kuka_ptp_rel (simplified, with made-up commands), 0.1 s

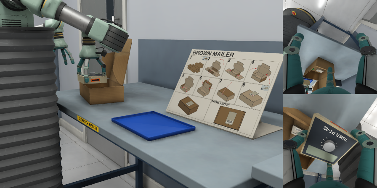R joints 58 32 -76 129 114 -131 -33, 347 -109 933, 0 0 -100, -99 14 0, 119, tips 0 -67 148, 60 33 147, -58 33 147. L joints 22 63 -19 118 116 -122 -46, 388 380 959, 6 -13 -99, 55 83 -8, 142, tips 0 82 147, 71 -41 147, -72 -41 146. Torso joints 456. Base. Camera -212 -1356 1125, 55 81 -20, 83 -56 0

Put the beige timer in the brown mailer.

R: PTP_REL {A1 0.78, A2 -3.50, A3 0.35, A4 -4.85, A5 0.00, A6 -0.12, A7 -0.93}
R: GRIP(104.5)
L: PTP_REL {A1 0.18, A2 0.09, A3 -0.10, A4 0.08, A5 0.18, A6 -0.07, A7 0.16}
SET_torso({t1 -0.9})
